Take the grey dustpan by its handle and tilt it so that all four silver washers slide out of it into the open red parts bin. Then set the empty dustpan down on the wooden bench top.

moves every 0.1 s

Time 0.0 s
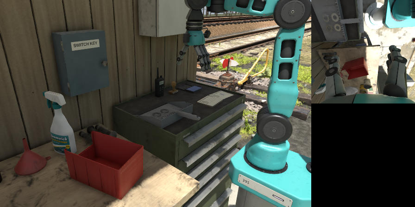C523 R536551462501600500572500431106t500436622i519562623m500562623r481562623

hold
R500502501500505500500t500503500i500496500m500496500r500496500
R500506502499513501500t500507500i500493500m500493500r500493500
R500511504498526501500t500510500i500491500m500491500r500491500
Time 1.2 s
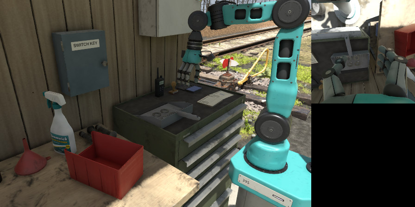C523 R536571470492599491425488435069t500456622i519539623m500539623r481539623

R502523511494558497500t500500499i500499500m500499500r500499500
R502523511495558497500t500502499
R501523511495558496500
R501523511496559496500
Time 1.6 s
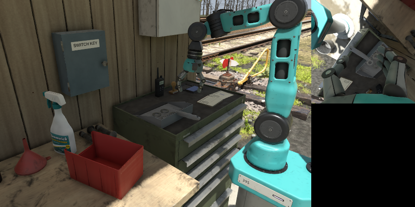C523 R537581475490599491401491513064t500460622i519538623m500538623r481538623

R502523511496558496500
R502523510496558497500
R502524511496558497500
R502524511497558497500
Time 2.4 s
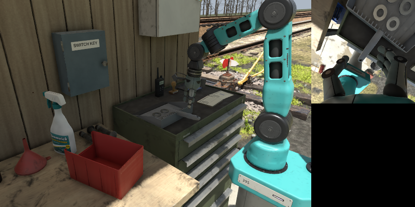C523 R538600484489599500521502598064t500460621i519538623m500538623r481538623

R502521510498547500500
R502517508499538501500
R501513506499530501500
R501507504500519501500
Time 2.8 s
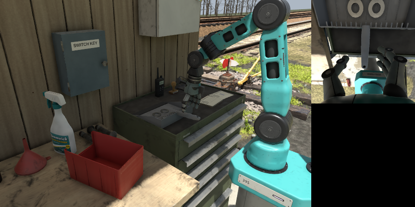C523 R539607487489599504566505575064t500460621i519538623m500538623r481538623

R500503502500508500500
hold
R500500500
hold
R500507500500500500500
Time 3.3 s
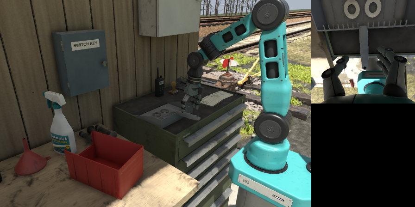C523 R539607488489599504569504573064t500460621i519538623m500538623r481538623

R499519499500501500500
R498529499500502500500
R499533499500502500500
R499530500
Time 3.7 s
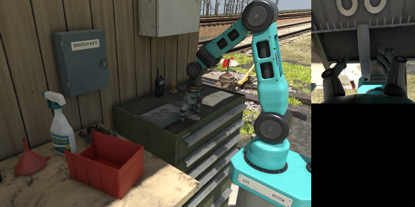C523 R539619487490599504570504571064t500460621i519538623m500538623r481538623

R500523500
R500515500
hold
hold
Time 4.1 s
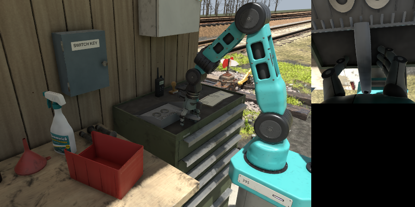C523 R538624488490599504570504571064t500460621i519538623m500538623r481538623

hold
Rt500501500i500499500m500499500r500499500
Rt500518500i500485500m500485500r500485500
Ri500487501m500487501r500487501
Ri500482497m500482497r500482497
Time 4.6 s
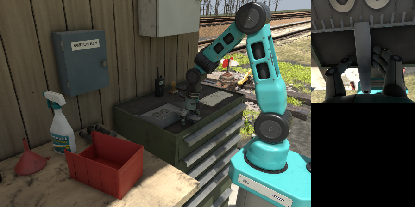C523 R538624488490599504570504571040t500472622i519527624m500527624r481527624

Ri500482496m500482496r500482496
Ri500482495m500482495r500482495
Ri500483493m500483493r500483493
Ri500484492m500484492r500484492
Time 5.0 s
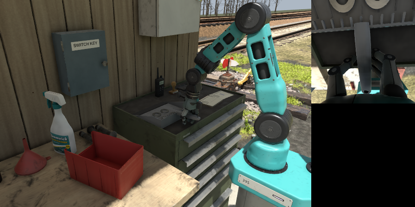C523 R538624488490599504570504571014t500477622i519506617m500506617r481506617

Ri500485491m500485491r500485491
Ri500486490m500486490r500486490
Ri500486489m500487489r500487489
Ri500487489m500488488r500488488
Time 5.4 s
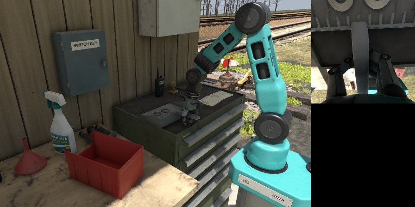C523 R539625488490599504570504571000t500478621i519494608m500490605r481489605

R499499499i500488488m500489487r500490488
Ri500489488m500490487r500494490
Ri500490488m500491487r500497492
Ri500491487m500496490r500498493
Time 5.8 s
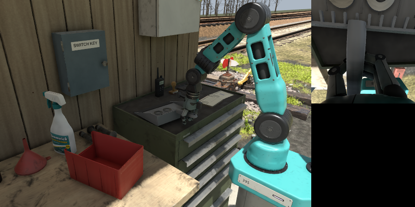C523 R538624487489599504570504571000t500478621i519482596m500479592r481482593

Ri500492486m500500493r500499493
Rt500502500i500493487m500502496r500500494
Rt500508497i500496489m500504497r500500494
Rt500509496m500502496r500501495
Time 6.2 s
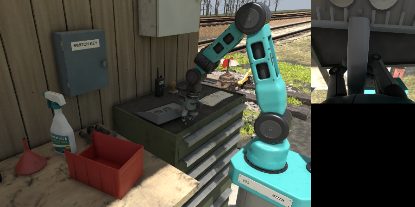C523 R538624487490599504570504571000t500482620i519476585m500482585r481481585

Rt500508495m500501495
Rt500505496m500500497
Rt500501496r500500499
R500499500501500501500t500498497
R499494501504500504500t500495497m500499498
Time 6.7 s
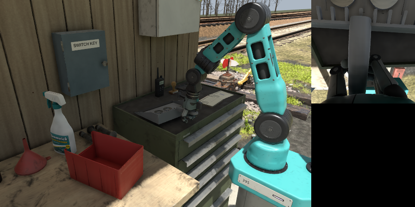C523 R538624488489599505570504571000t500487614i519476583m500482582r481482582

R498488502508500508500t500495497
R497482503510501510500t500498500m500500499
R497477503510501510500t500500503
R497472503509501509500t500501504m500500501
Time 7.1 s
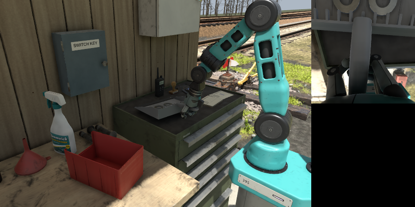C523 R537618489478596516570504571000t500484613i519477584m500482581r481482582

R498470501507500507500t500502502m500500502
R499474501t500504498
R500479500t500503497
R500488500t500500497m500500499
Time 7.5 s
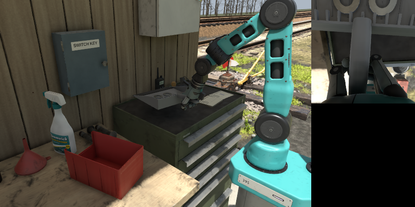C523 R537608489473594521570504571000t500486613i519477585m500482583r481482582

Rt500498497
Rt500496497
R500499500502500502500t500496497
Rt500501500
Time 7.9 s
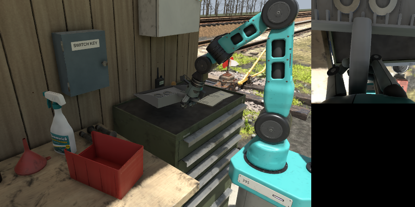C523 R537607489473594521570504571000t500484610i519477585m500482582r481482582

Rt500502503
hold
R499499495503498501500t500501504
R497498490503495502500
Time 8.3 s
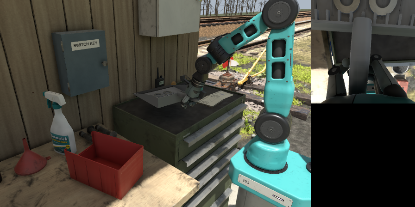C523 R537607489472594521570504571000t500485613i519477585m500482582r481482582

R495497482504490502500t500500503
R493497476505487502500
R490497467505484503500t500499502
R487496463505481504500
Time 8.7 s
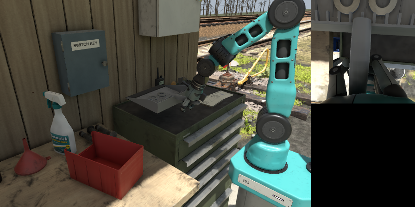C523 R533606479467592521556501583000t500485616i519477585m500482582r481482582

R485496460505480505500t500501498
R483496459505479506500t500502496
R481496459504479507500t500500497
R480497459504480508500t500499497
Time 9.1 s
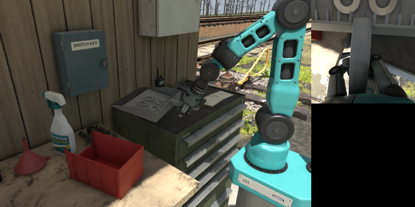C523 R526605462456589515530499596000t500486614i519477585m500482582r481482582

R479497459503480509500t500500499
R478497459502480509500t500500502
R476497459500481510500t500501502
R475498459499481510500t500502500
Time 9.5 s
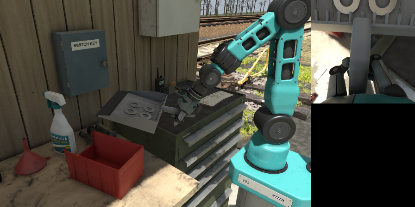C523 R518604447446584505505498600000t500485613i519477585m500482582r481482582

R477498462499483510500t500503496
R479498466499485510500t500500497
R483498471499488509500t500498497
R486498476500491508500t500496497
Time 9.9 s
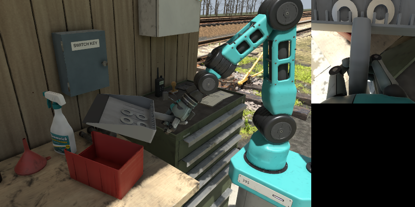C523 R509604432437577490482499598000t500487611i519477585m500482582r481482582

R489498483501494506500t500499497
R492499488502496505500t500501502
R496499494t500501504
Rt500501504
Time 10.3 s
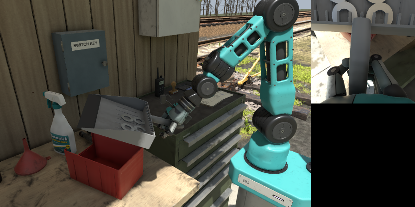C523 R504604425433573486474495597000t500486610i519477585m500482582r481482582

Rt500500504
R500499500499500502500
Rt500499503
Rt500500501
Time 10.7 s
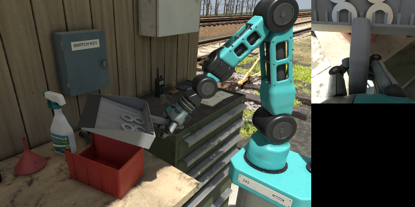C523 R504604425433573486474496597000t500485615i519477585m500482582r481482582

R502499501499500500500t500502499
R512498505498499495500t500503496
R526497510498498489500t500502496
R545496514500498481500
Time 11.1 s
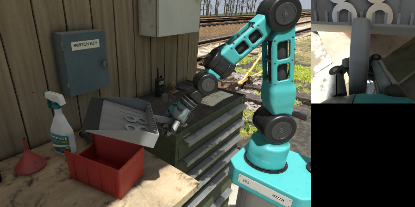C523 R510603427440578483473500596000t500488612i519477585m500482582r481482582

R557494515503498475500t500499497
R547488515504497472500t500497497
R524481514505495471500t500496498
R499468514505493471500t500499498
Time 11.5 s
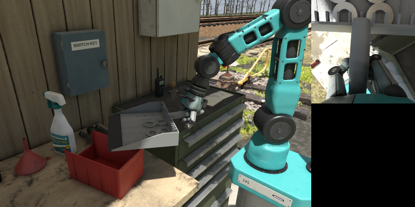C523 R528599433474596486469505595000t500486609i519477585m500482582r481482582

R485454514506492470500t500501502
R473445513508492472500t500502503
R467442510508492473500t500501504
R468450506507493478500
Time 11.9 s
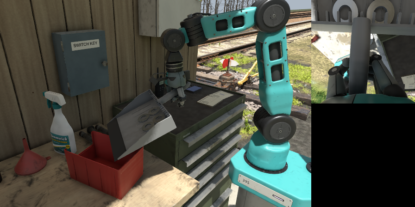C523 R520578438516599496462510592000t500486611i519477585m500482582r481482582

R472462504506494483500t500500503
R479475501504495488500
R485485500503497492500
R493493499t500501498
